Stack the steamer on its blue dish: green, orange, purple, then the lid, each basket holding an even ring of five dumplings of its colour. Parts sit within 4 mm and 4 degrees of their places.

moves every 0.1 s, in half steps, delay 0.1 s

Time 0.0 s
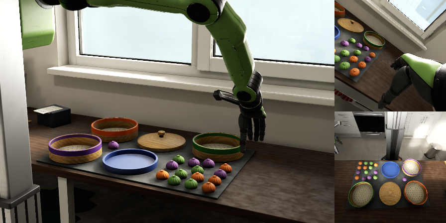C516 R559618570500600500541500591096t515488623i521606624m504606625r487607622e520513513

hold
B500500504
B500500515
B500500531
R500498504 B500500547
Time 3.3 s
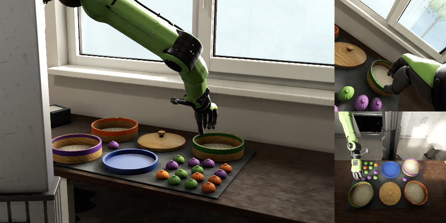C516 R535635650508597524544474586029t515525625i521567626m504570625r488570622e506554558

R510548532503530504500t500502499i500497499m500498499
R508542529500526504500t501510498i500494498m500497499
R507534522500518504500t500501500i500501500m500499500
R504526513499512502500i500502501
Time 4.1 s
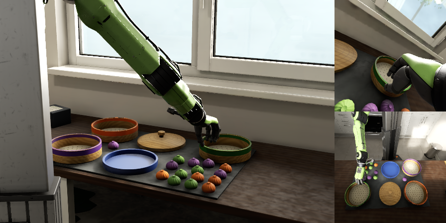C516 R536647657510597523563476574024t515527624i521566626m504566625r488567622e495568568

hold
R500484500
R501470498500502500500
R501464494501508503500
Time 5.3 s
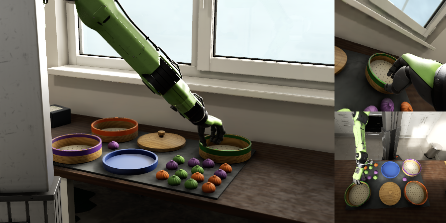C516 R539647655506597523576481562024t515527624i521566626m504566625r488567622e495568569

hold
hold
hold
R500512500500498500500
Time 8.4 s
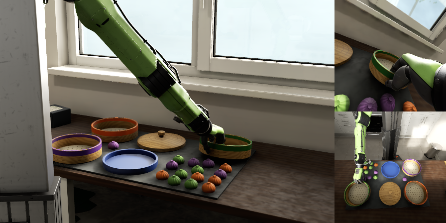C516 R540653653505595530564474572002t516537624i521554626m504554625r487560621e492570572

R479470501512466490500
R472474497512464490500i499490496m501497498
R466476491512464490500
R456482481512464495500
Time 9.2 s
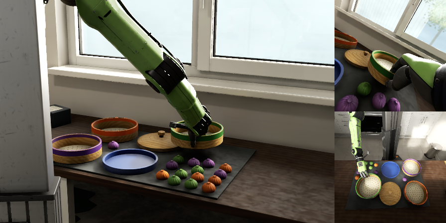C516 R520646645492590542517459590002t516537624i521553626m504554625r487560621e498564555

R413500455502472501500
R411500458502474501500
R412500461502478501500
R412500461502482501500
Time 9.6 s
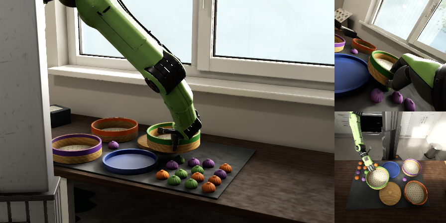C516 R505646637486590541502459591002t516537624i521553626m504554625r487560621e498562548

R411500463502484501500
R414500466502488501500
R419498469502492501500
R429498472501494503500
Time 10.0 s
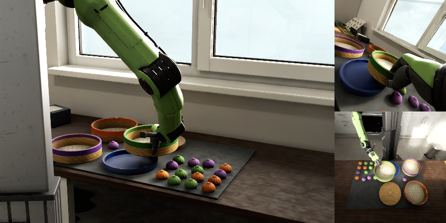C516 R485646629481590539493459591002t516537624i521553626m504554625r487560621e493562538

R441498476
R453502482
R464504488
R472508492501502498500
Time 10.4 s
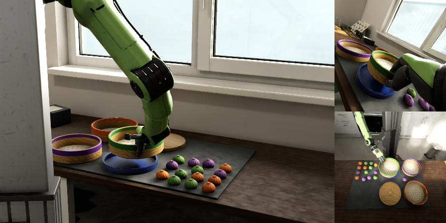C516 R475646625480590539492459591002t516537624i521553626m504554625r487560621e490563533

R482508495
R489506499500502500500
R496504500
hold
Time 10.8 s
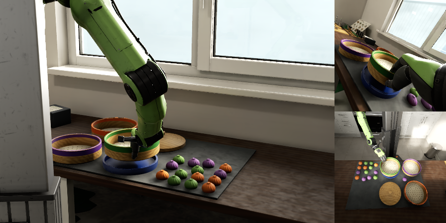C516 R472648624482590539493459591002t516537624i521553626m504554625r487560621e486565531

hold
hold
R492500503499504502500
R485502503495508504500
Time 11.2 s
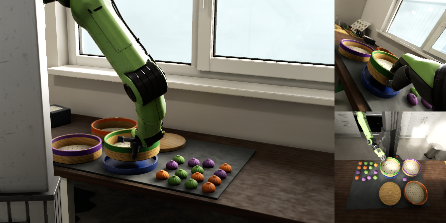C516 R471648624481590539494460591002t516537624i521553626m504554625r487560621e486565531

R483508502495510504500
R484514501496510503500t500513496i499489496m500498499r501498499
R488522501
R493524501503504499500
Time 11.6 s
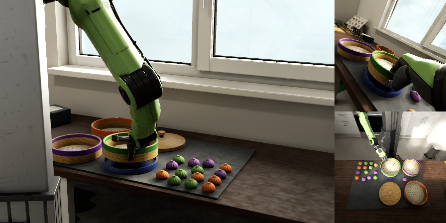C516 R468651624482591537500463593002t515537624i521553626m504554625r488560621e482568530

R496524500504504497500
R495520502r500499500
R496514500
R497508501500502500500t500510497i499492497
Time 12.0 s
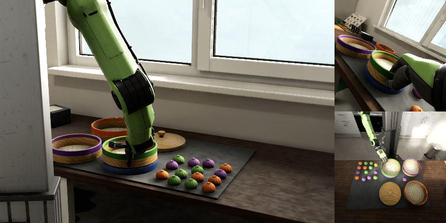C516 R468655624483591538502462592003t515536624i522553626m504554625r488560621e478571531

Rt500503499i500497499m500499500r500499500
Rt500499500i500501500m500501500r500501500
Rt500498500i500502500m500502500r500502500
Rt500497500i500504500m500504500r500504500
Rt500496500i500505500m500505500r500505500
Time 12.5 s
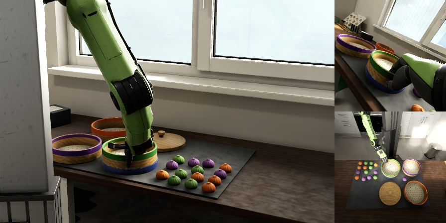C516 R468655624484591538502462593007t515534625i522555626m504556625r488561621e477571531

Rt500493500i500510500m500508500r500507500
Rt500496500m500506500r500503500
Rt500499500i499505500r500499500
hold
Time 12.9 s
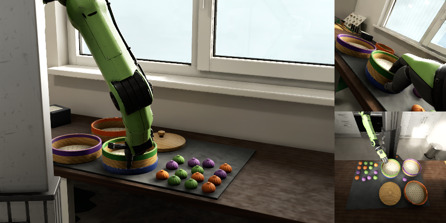C516 R468655624484591538502462592021t515528625i522564626m504564625r488567621e477572531

R500500500
hold
hold
R502486501500496500500
R504470500500494500500
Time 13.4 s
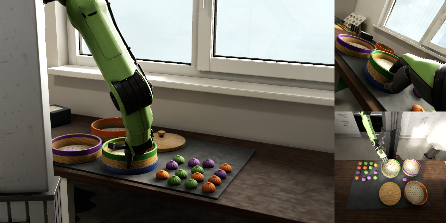C516 R468655624484591538502462592021t515529625i521565626m504564625r488565621e477572531

R506446501498488499500
R508428502497484501500
R504424502496482503500
R499434502496482503500
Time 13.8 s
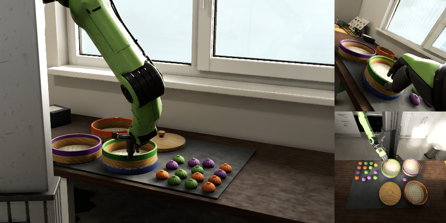C516 R469643624480591535494463593021t515529625i521565626m504564625r488565621e490561530

R495450502497484501500
R495466502497488501500
R496480498
R498490499499496502500
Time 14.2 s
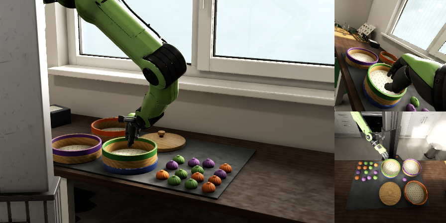C516 R468634625476592531485465593021t515529625i521565626m504564625r488565621e499553533

hold
R500500500
hold
hold
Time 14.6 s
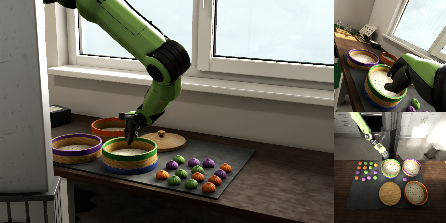C516 R468633624475592530484465592021t515529625i521565626m504564625r488565621e500552533

B500500501
B500500510
B500500525
R499498502 B500500544
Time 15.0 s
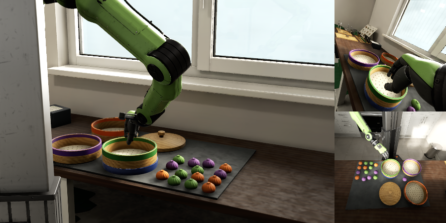C516 R466633626474592529481465592021t515529625i521565626m504564625r488565621e500552536

B500500558
B500500568
B500500571
B500500567
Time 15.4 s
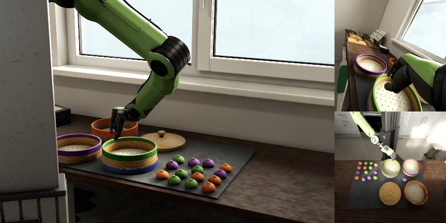C516 R450633638469592524465466587021t515529625i521565626m504564625r488565621e500552556

B500500558
B500500544
B500500527
hold
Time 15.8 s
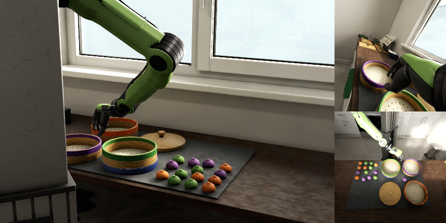C516 R438633644466592520454466582021t515529625i521565626m504564625r488565621e498552568

R501500498
hold
hold
hold
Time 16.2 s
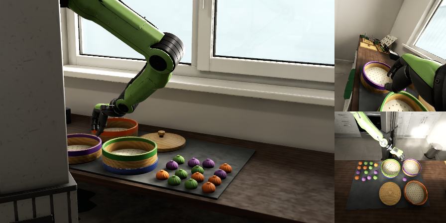C516 R437633644466592520453466582021t515529625i521565626m504564625r488565621e498552570

hold
Ri500501500
Rt500493501i500509502m500494495r500497499
Rt500479502i498524502m501482480r501484488
Rt500467500i496531500m502479463r501476470
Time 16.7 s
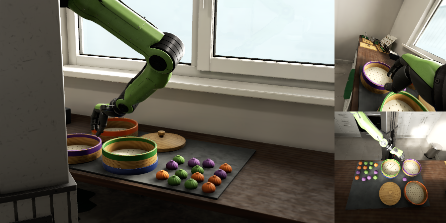C516 R437633644466592520454465582025t515526625i521570627m504560622r488563620e498552570

Rt500467497i495530496m501486461r502480458
Rt500478497i498519496m500497474r501491463
Ri498509497m501500488r501499479
Rt500496499m500500495r500500491
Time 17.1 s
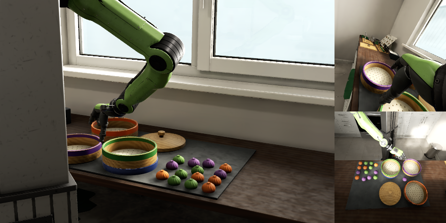C516 R437633644466592520454465582069t515490624i517605624m506543579r490539574e498552570

Rm501501496r500500495
R505502498500498500500t500510501i499494501m500501497r500501496
R522506496496496498500t500511501i499488501
R548510491495492497500t500513501i500488501
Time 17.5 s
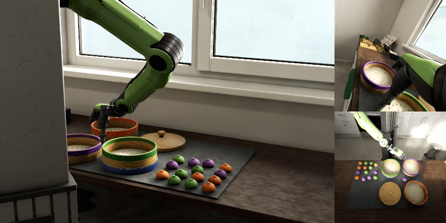C516 R438633644466592519453466581063t515494624i515599626m506544574r490540567e499551571

R574514487492488498500t500512500i500493499
R594514484490484497500t500513500i500492499
R605512480489484494500t500512500i500491500
R609510478488486494500t500505500i500495500
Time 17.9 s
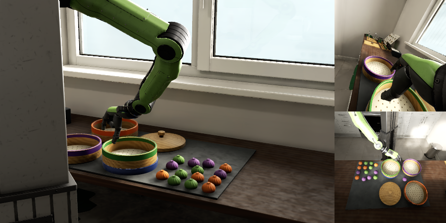C516 R451636642466593512446471579044t515507624i515588626m506544574r490540566e503544576

R608508475490490493500t500503500i500495500
R604508473491492491500t500501500i500498500
R603510471494496490500t501505500i501493500m500500498r500500498
R603512466498498487500t500499500i500499500m501500500r500499500
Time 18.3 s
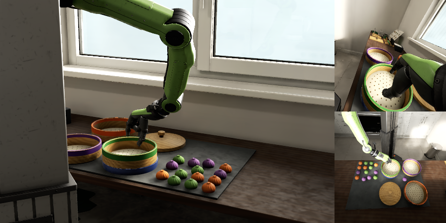C516 R476638636471596502438480576034t515514624i515581626m506544574r490541566e507535583

R602516461500500487500t500500499m500500501
R597522456502504483500t500499500m500500501r500500501
R592530453504508479500
R583538453508510477500
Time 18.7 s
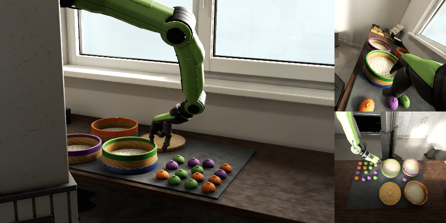C516 R495641629480598502437485576033t515514624i515579626m506544574r490540566e507536580

R567544458509510475500
R549542467507510479500
R530536477505508482500
R515528488504506488500
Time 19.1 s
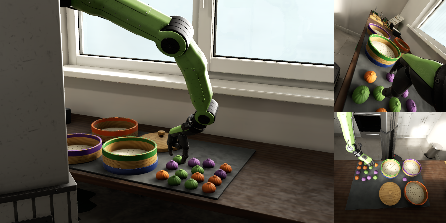C516 R510649620495600508441491580033t515514624i515580626m506544574r490540566e504542573

R505520496502504492500
R501510498
R498504499
R500500500500500500500
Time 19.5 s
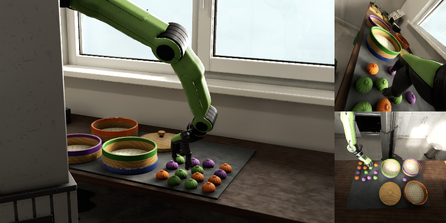C516 R512654619502599510443493582033t515514624i515580626m506544574r490540566e502545571

hold
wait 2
R498508499501502498500
R498518499505504496500
R498528499505506494500
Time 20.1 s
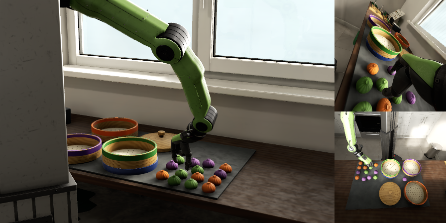C516 R512654619502599510443493582033t515514624i515580626m506544574r490540566e502546571

R498532499508506493500
R498528499505506494500
R498520499505504496500t500505500i500496500
R500512500t500512500i500488500
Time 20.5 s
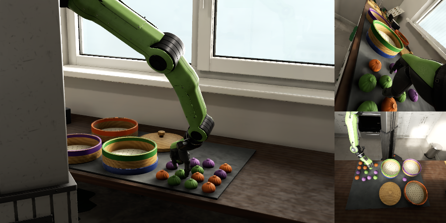C516 R512660619507599515446491584033t515514624i515580626m506544574r490540566e498552569

R499506497501502498500t500504500i501496500m500500499r500500499
R499502502t500501500i500497500m500500501r500500499
Rt500502499i500496499m499500500
Rt500506499i500492499m500500497r500500498
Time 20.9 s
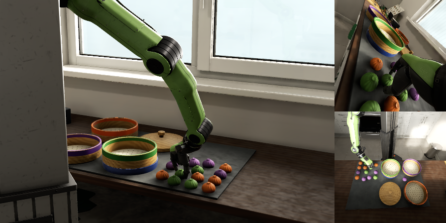C516 R512662619509598516447491584024t515520625i515573626m506543574r490540565e496554569

Rr500500497
R500496500m501500497r500500497
R502482501496498503500m500500497r500500497
R502464510492494507500m500500497r500500497
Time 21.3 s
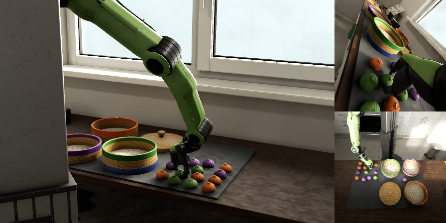C516 R512661619508598515447491584022t515521624i515571625m507544571r490540562e497553569

R494448533488496510500t501507499i501494499m500500497r500501498
R484440561485498512500
R472442584487502511500
R464450594489506508500
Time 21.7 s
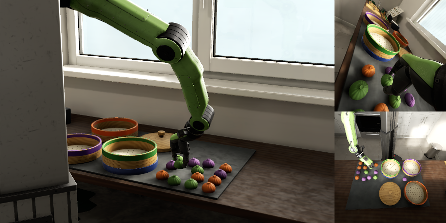C516 R510651627501600507446495584021t515522624i515570625m507544567r490541560e505541577

R457458595494508503500
R452460592495510502500
R439464586496512498500
R427472575497514496500
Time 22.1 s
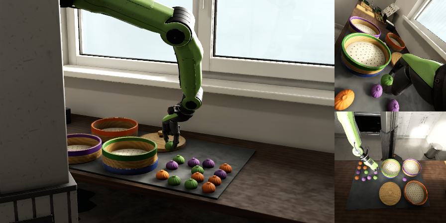C516 R501642646499600501451499587020t515522624i515570625m507544567r490541560e507533589

R411484553500520496500
R403494526503524495500
R413504498502528492500
R438512481502530488500
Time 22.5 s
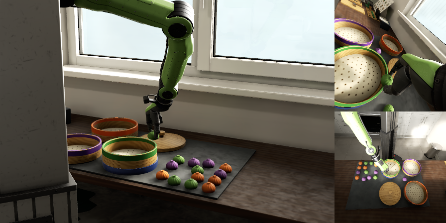C516 R483639655503600501464500593020t516523624i515570625m507544567r490541560e507534590

R477528479502526483500
R507542486503520481500
R517552493504512488500
R511554497
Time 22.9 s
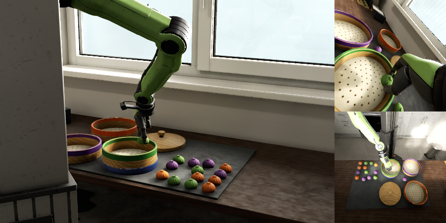C516 R480646652514599501481502598019t516523624i515570625m507544567r490541560e501548580

R503544499504502497500
R498532499
R496518500
R498510499t499504499i500496499m500500499r500500499
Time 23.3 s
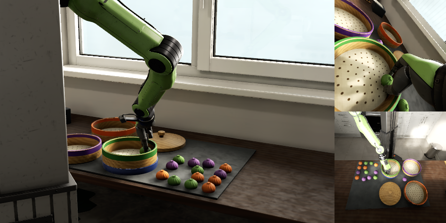C516 R480654651516599503483500598019t516523624i515570625m507544567r490541560e496556576

Rt500501500i500499500
Rt500499500i500501500m500500501r500500501
R500500500t500498500i500502500m500500501r500500501
Rt500497500i500503500
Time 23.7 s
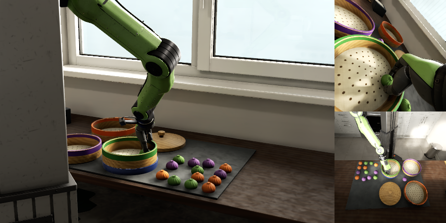C516 R480655651516599503483500598021t515522624i515571625m507544567r490541560e495557576

Rt500495500i500505500
Ri500505500m500500503r500499503
Rm500500505r500499504
Ri500502500m500500505r500499504
